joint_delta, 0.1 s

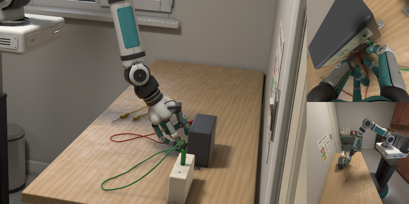R joints 9 55 108 141 23 34, 671 -35 55, 59 15 -80, -81 9 -58, 40, tips 0 29 100, 40 -6 148, 17 17 147, -21 22 147, -34 -10 149. Torso joints 857. Camera 904 -1525 658, -21 93 -31, 97 24 6

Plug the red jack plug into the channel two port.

R500504504512507487499t500500500i493496498m499503499r505500500l501499498
